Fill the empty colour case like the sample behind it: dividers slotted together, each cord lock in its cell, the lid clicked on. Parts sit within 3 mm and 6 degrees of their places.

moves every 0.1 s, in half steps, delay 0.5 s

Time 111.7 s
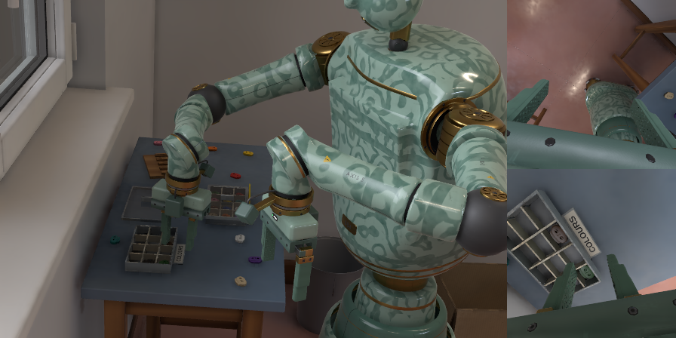C525 R479705593496600500593504463042e486654664 L525671514500600500460500592110e590622482

R568514556492576505500e505506530
R554520546492566505500
R538522532493554504500
R524524518497536502500
R510520508498518501500
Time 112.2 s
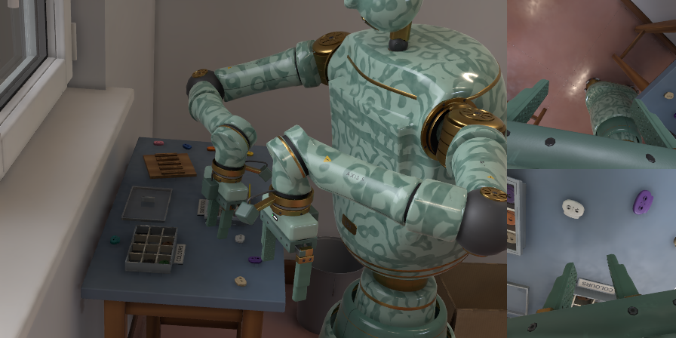C525 R499705610488599500543505410042e484650678 L525671514500600501460500592110e590622482

R504512502500506500500
hold
hold
hold
hold
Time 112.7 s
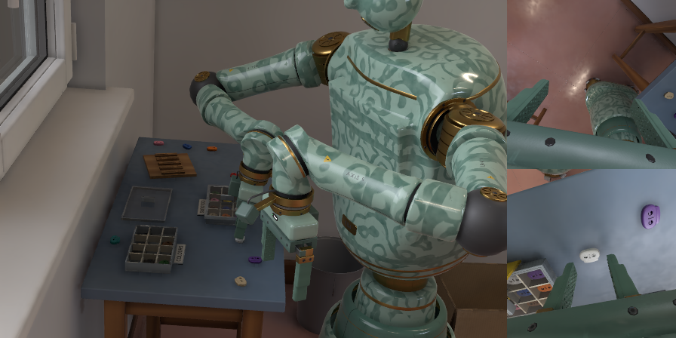C525 R510711619484599501495500400042e486654684 L525671514500600500460500592110e590622482

R503506501
R506512501
R503514501
R500512500
hold
R501502502500500500460
R500500500500500500460
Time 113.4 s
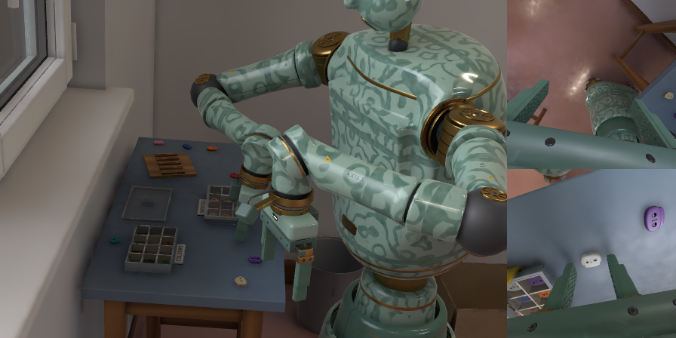C525 R510713619485599501495500400042e487654684 L525671514500600500460500592110e590622482

R500500500500500500470
hold
R503498501
R503488501
R496476498
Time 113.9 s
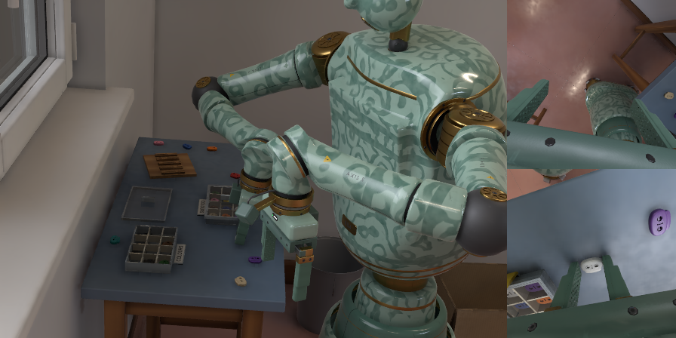C525 R510715619484599501495500400028e488656684 L525671514500600500460500592110e590622482

R481462489500498500500
R459454477
R425464470500496500500
R396476465500496500500
R383488467e499498498
R380494471498496501500
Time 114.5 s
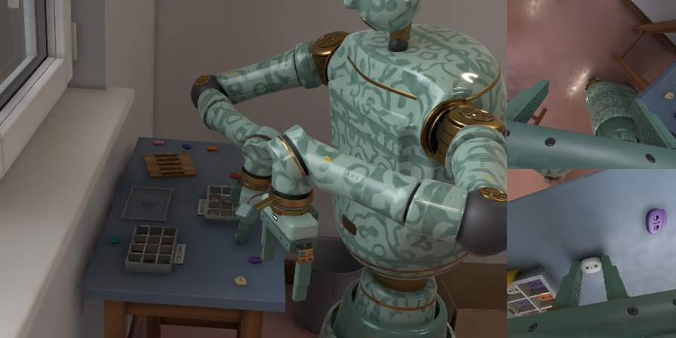C525 R510713619484599501495500400027e487654683 L525671514500600500460500592110e590622482

R379502476
R380506478499498503500
R395510483499498503500
R416514488
R448516494499498503500
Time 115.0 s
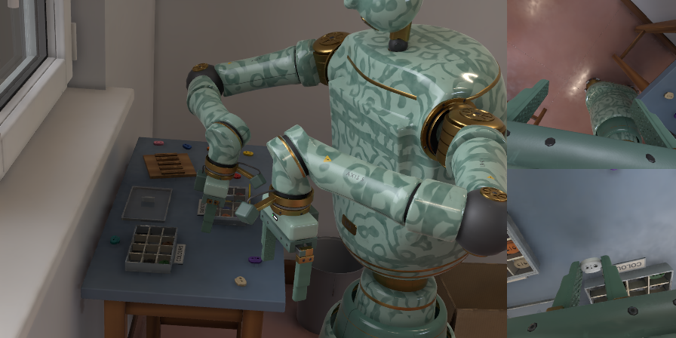C525 R485705610486599501498501400027e484649681 L525671514500600500460500592110e590622482

R475518498
hold
hold
hold
hold
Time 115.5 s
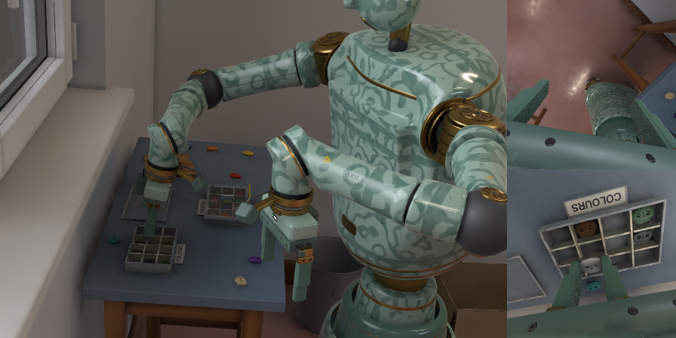C525 R459707605485599500500500400027e484650675 L525671514500600500460500592110e590622482

hold
R503502501
R504506499499498498500
hold
R502502499500500500515
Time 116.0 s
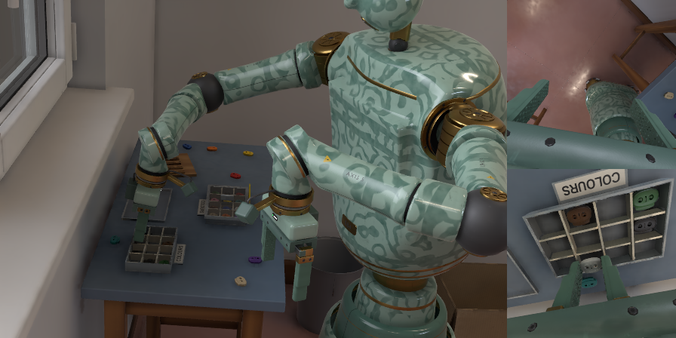C525 R457709605484599500500500400027e484651675 L525671514500600500460500592110e590622482

R500500500500500500500
hold
R501498502
R503496501498500501492
R503490501498504501500
R506484498499508498500
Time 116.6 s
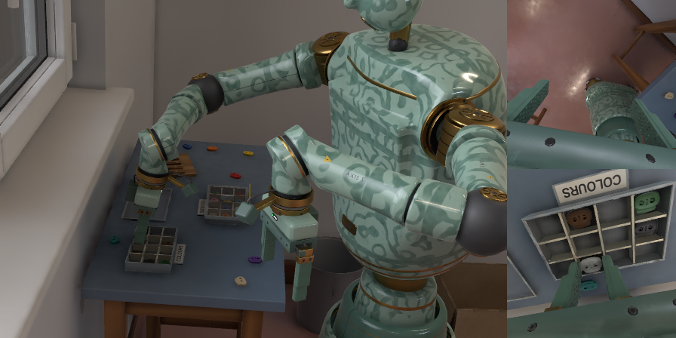C525 R457710605485599500501500400042e485652675 L525671514500600500460500592110e590622482

R525480486498520497500
R547480474495534496500
R571484463494546494500
R589488456495552492500
R597494451495554492500
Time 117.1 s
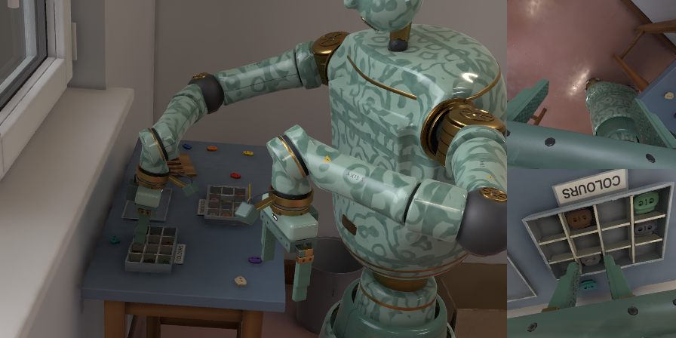C525 R457710605485599499500499400034e485651675 L525671514500600500460500592110e590622482

R597496448495554492500
R600500449496554491500
R600504449497554492500
R597510448497556492500
R594514450497556492500
